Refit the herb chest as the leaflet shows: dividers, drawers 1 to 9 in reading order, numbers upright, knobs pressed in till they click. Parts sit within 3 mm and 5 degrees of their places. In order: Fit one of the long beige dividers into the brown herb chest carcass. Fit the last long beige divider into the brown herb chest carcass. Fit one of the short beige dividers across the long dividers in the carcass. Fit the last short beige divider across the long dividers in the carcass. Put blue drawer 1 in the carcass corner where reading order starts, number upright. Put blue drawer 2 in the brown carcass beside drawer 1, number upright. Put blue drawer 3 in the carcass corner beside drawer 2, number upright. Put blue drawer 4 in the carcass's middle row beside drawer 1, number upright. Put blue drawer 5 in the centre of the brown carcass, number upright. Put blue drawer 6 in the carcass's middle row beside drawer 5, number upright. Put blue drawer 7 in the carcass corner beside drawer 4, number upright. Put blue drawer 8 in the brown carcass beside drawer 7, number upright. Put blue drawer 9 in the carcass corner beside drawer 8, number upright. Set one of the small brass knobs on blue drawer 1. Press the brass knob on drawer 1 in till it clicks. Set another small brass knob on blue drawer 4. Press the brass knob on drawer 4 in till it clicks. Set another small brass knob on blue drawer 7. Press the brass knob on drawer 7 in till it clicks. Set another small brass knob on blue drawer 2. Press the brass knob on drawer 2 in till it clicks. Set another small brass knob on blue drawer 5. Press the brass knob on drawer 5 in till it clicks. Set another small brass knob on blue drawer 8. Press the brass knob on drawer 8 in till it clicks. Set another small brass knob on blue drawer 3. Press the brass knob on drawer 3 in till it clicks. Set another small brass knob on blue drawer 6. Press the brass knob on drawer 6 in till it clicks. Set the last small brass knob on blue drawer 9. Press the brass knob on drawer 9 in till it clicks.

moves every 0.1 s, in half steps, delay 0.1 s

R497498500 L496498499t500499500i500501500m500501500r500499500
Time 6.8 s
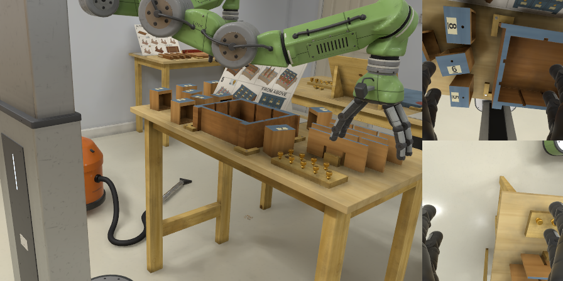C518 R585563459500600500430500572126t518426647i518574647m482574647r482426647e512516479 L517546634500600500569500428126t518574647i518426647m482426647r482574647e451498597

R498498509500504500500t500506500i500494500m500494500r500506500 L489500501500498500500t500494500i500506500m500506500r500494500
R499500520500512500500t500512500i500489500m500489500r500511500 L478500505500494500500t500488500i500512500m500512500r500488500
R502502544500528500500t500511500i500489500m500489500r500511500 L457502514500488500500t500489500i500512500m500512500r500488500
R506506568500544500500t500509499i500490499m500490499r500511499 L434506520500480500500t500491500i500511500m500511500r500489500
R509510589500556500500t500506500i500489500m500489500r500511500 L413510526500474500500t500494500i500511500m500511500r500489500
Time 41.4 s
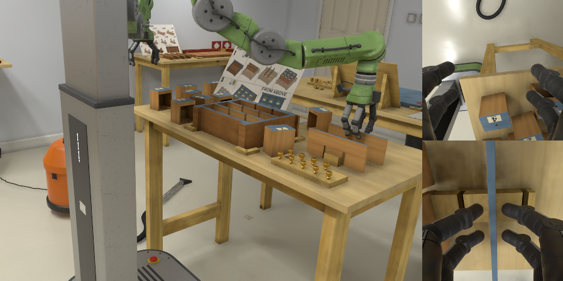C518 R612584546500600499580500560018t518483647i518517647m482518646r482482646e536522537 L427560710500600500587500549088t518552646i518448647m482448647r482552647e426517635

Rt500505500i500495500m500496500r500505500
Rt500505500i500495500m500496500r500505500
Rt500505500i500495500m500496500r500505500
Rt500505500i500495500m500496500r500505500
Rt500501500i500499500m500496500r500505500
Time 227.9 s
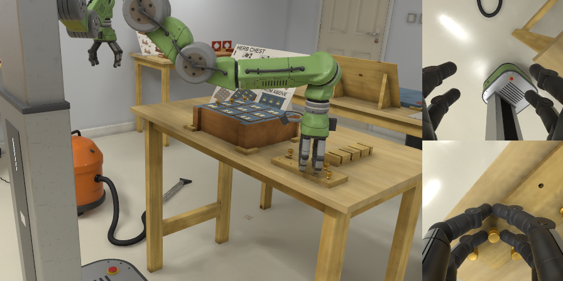C518 R566595502500600500514500599000t518493647i518507647m482516646r482486647e490531509 L390560691500600500598500478083t518549646i518450646m482451647r482550647e389516616

R499460502t500502498i500496498m500494498r500506498
R498442506500498500500t500502499
R491440532500492500500
R482456570500484500500
R476470597500478500500
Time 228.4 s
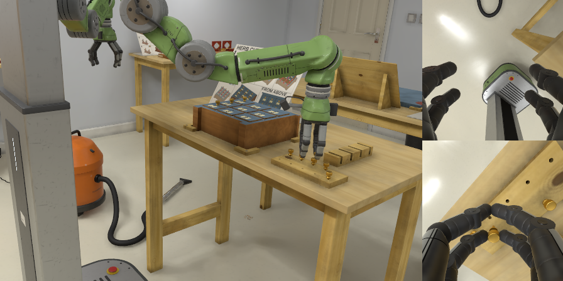C518 R566584505500600500511500599000t518493646i518505646m482515646r482487647e489530510 L390560691500600500598500478083t518549646i518450646m482451647r482550647e389516616

R474476608500476500500
R473478609502476501500
R473478609501476503500
R474478608500476500500
R474480608502476501500
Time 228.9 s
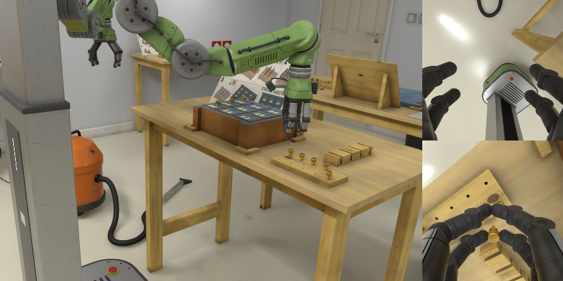C518 R560578532500600500490500600000t518493646i518506646m482515646r482487647e485530519 L390560691500600500598500478083t518549646i518450646m482451647r482550647e389516616

R474480608502476501500
R474478608502476501500
R474478608502476501500
R474478608502476501500
R475478606503476499500
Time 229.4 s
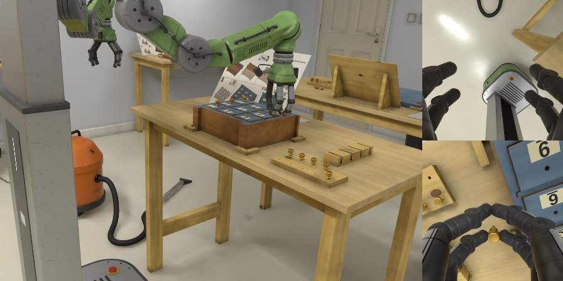C518 R553573562500600499468500595000t518493646i518506646m482515646r482487647e485527530 L390560691500600500598500478083t518549646i518450646m482451647r482550647e389516616

R475478606503476499500
R475478606500476500500
R475478606500476500500
R475488599503478499500
R479508587503480499500
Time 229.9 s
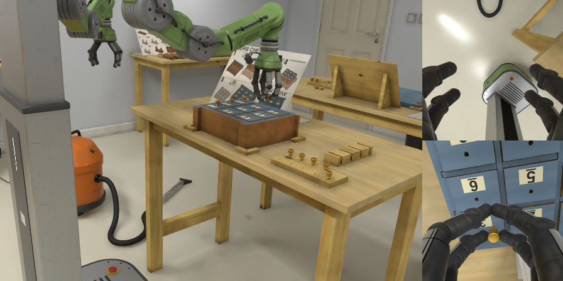C518 R546567591500600499448501585000t518493646i518506646m482515646r482487647e488521544 L390560691500600500598500478083t518549646i518450646m482451647r482550647e389516616

R485524559503486499500
R492530526
R499524502
R501510496
R499502494
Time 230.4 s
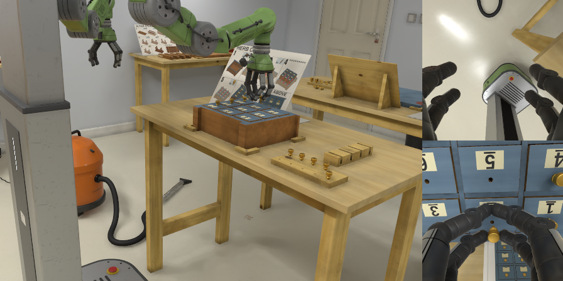C518 R543572605500600499439500580000t518493646i518506646m482515646r482487647e488520551 L390561692500600500598500478083t518549646i518450646m482451647r482550647e389516616

hold
hold
hold
hold
R501498496
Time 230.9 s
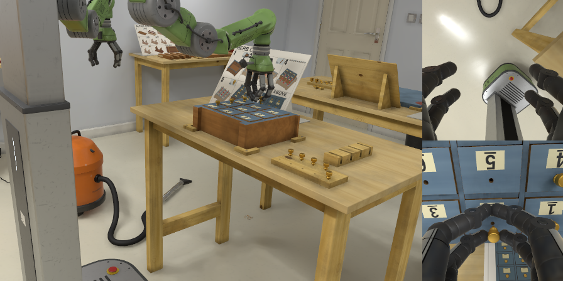C518 R543573605500600500440500580000t518493646i518506646m482515646r482487647e488520551 L390560691500600500598500478083t518549646i518450646m482451647r482550647e389516616

R502498494
Rt500502499
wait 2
R497500498
R497502498
R497504498
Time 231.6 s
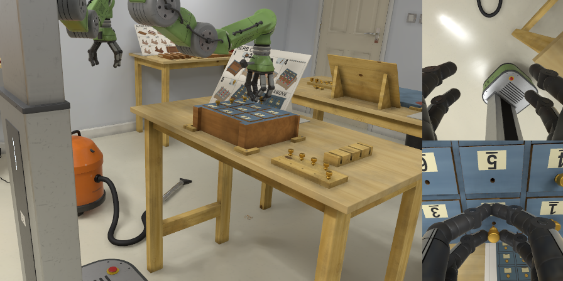C518 R543573604500600500440500580000t518493646i518506646m482515646r482487647e488520551 L390560691500600500598500478083t518549646i518450646m482451647r482550647e389516616

R499504497
R499504497
R499506497
hold
hold
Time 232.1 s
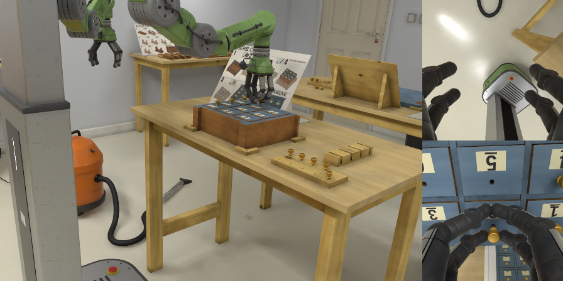C518 R543574604500600500440500580000t518493646i518506646m482515646r482487647e488521551 L390560691500600500598500478083t518549646i518450646m482451647r482550647e389516616

hold
R499504497
R499508497
R499510497
R498508496
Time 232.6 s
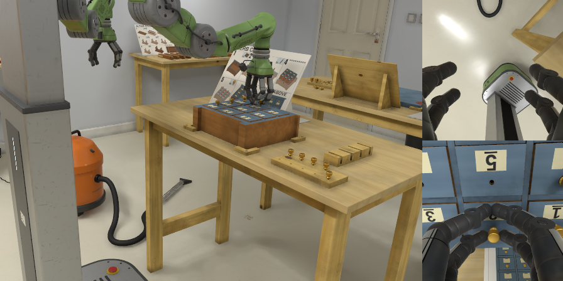C518 R543576604500600500440500580000t518493646i518506646m482515646r482487647e488521551 L390560691500600500598500478083t518549646i518450646m482451647r482550647e389516616

Rt500499500i500501500m500497499r500503499
R499500497t500493500i500508500m500501499r500498499
Rt500489500i500513501m500504500r500494500
Rm500504500r500494500
hold
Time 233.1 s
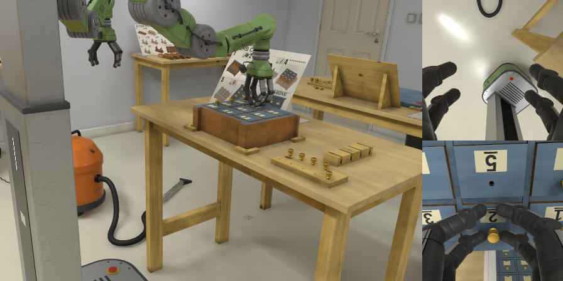C518 R543577604500600500440500580013t518484646i518514646m482517646r482484646e488521551 L390560691500600500598500478083t518549646i518450646m482451647r482550647e389516616

Ri500503500r500498500
hold
R499496497
R499488497
R499480497t500502500i500497500m500498500r500503500
R499476497t500504500i500495500m500496500r500505500
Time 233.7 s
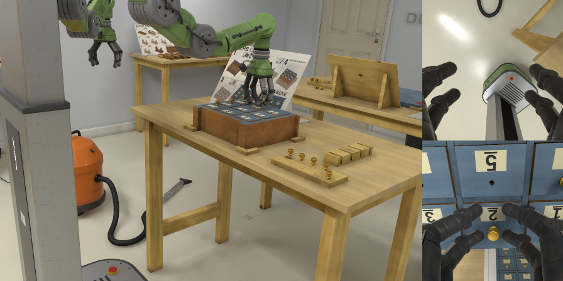C518 R543575604500600500440500580021t518481646i518519647m482519646r482481647e488521551 L390560691500600500598500478083t518549646i518450646m482451647r482550647e389516616

R498480499t500504500i500495500m500496500
R498486499t500504500i500495500m500496500r500505500
Rt500504500i500495500m500496500r500505500
R499498497t500504500i500495500m500496500r500505500
R499500497t500504500i500494500m500495500r500505500
